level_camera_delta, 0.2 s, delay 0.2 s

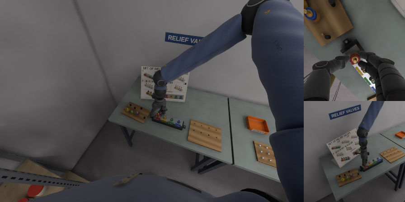R 48 751 489, 0 100 1, 86 0 50, 23, tips 0 -24 177, 15 22 178, -15 22 178. Base. Camera 825, 0 77 64, 100 0 0

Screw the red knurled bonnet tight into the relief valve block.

R500500500500507500482t500516494i500487496m500488496 B500500500
